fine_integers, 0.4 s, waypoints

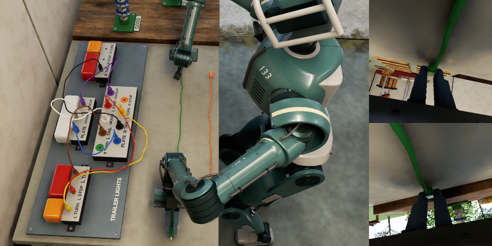R 367 -375 24, 1 -78 -62, 100 -1 2, 12. L 370 388 23, 0 79 -61, -100 0 0, 12. Base. Camera 314 802 1214, 2 -56 -83, -100 -5 0
36744,-37462,2357,16956,16586,-7973,1172,36969,38781,2323,-16767,16715,8234,1172,0,0,0

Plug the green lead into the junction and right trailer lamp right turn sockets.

41358,-37554,12833,21481,14645,-4348,0,39273,37852,11727,-20628,17041,4712,0,-3,0,0
